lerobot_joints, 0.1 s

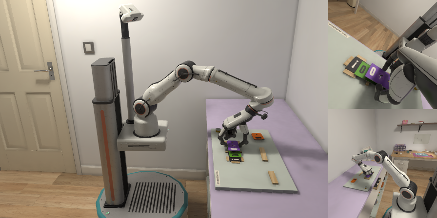R joints 22 43 66 -63 134 111, 549 -267 38, 0 -2 -100, -100 4 0, 32, tips 22 30 163, 22 103 164, 9 64 89, -15 61 80, -31 59 72. Torso joints 352. Base. Camera 324 -1571 770, -9 92 -37, 100 8 -3
{"j1.pos": 21.5, "j2.pos": 42.7, "j3.pos": 66.2, "j4.pos": -62.8, "j5.pos": 134.3, "j6.pos": 111.3, "grip.pos": 24, "thumb_x.pos": 22.3, "thumb_y.pos": 29.7, "thumb_z.pos": 162.6, "index_x.pos": 22.3, "index_y.pos": 102.9, "index_z.pos": 164.0, "middle_x.pos": 9.1, "middle_y.pos": 64.1, "middle_z.pos": 89.0, "ring_x.pos": -14.6, "ring_y.pos": 60.9, "ring_z.pos": 79.8, "little_x.pos": -31.1, "little_y.pos": 59.4, "little_z.pos": 72.5, "t1.pos": 351.7, "forward.pos": 0.0, "left.pos": 0.0, "turn_left.pos": 0.0}

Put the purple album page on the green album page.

{"j1.pos": 21.6, "j2.pos": 43.0, "j3.pos": 66.1, "j4.pos": -62.6, "j5.pos": 134.0, "j6.pos": 111.5, "grip.pos": 13, "thumb_x.pos": 22.0, "thumb_y.pos": 33.6, "thumb_z.pos": 162.2, "index_x.pos": 22.2, "index_y.pos": 100.0, "index_z.pos": 163.5, "middle_x.pos": 9.2, "middle_y.pos": 63.7, "middle_z.pos": 89.1, "ring_x.pos": -15.0, "ring_y.pos": 61.4, "ring_z.pos": 79.4, "little_x.pos": -30.0, "little_y.pos": 58.5, "little_z.pos": 72.9, "t1.pos": 351.7, "forward.pos": 0.0, "left.pos": 0.0, "turn_left.pos": 0.0}
